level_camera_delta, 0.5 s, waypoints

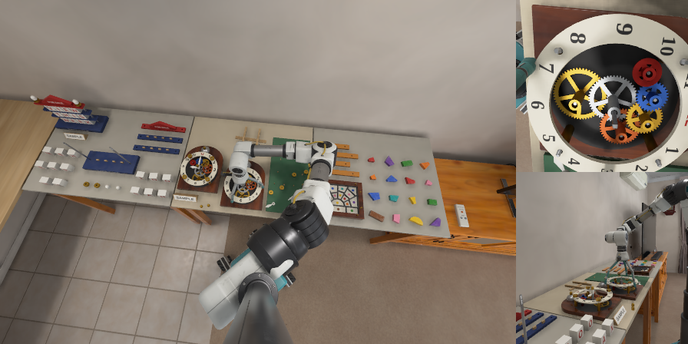R -94 1164 394, -2 100 -4, 52 5 85, 175, tips 0 -93 200, 100 58 187, -100 59 186. Base. Head -39 67. Camera 1228, 0 92 39, 100 0 0

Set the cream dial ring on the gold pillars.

R500503500500500500500t501504501i490496504m509496504 B500500500 E502499
